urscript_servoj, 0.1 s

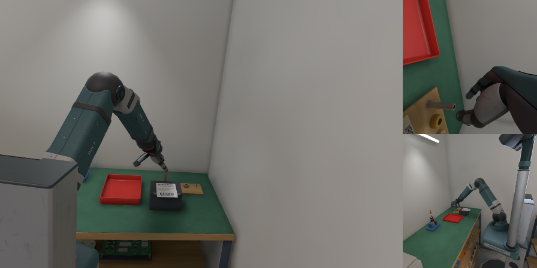R joints 14 33 99 -7 -49, 715 -183 101, 31 -55 -78, 92 39 9, 16, tips 15 25 124, 15 68 125, 7 44 74. Torso joints 542. Base. Camera -516 -307 594, 97 -1 -26, 2 -99 13
servoj([0.2490, 0.5748, 1.7234, -0.1287, -0.8537])
rq_move(213)
set_thumb([0.015, 0.025, 0.124])
set_index([0.015, 0.068, 0.125])
set_middle([0.007, 0.044, 0.074])
set_torso([0.542])
set_base([0.000, 0.000, 0.0000])

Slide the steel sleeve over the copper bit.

servoj([0.2601, 0.5822, 1.7175, -0.1292, -0.8596])
set_index([0.015, 0.069, 0.125])
set_middle([0.007, 0.044, 0.073])
